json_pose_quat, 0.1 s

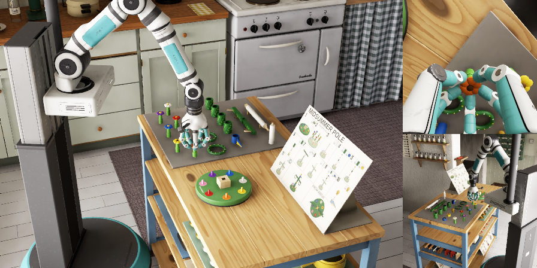R 525 -3 868, 0 0 -100, -17 99 0, 27, tips 0 -21 144, 21 -7 144, 12 18 144, -12 17 144, -20 -7 144. Base. Camera 740 -1981 2073, -8 86 -50, 100 9 -1
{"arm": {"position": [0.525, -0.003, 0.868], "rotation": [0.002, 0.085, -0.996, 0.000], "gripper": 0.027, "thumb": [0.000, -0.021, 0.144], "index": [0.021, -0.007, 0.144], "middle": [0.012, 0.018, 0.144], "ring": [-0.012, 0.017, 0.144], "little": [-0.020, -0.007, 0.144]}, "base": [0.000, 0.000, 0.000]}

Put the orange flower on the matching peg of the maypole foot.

{"arm": {"position": [0.528, -0.007, 0.896], "gripper": 0.012, "thumb": [0.000, -0.001, 0.132], "index": [-0.007, 0.003, 0.125], "middle": [-0.005, -0.007, 0.125], "ring": [0.004, -0.007, 0.125], "little": [0.007, 0.003, 0.126]}}
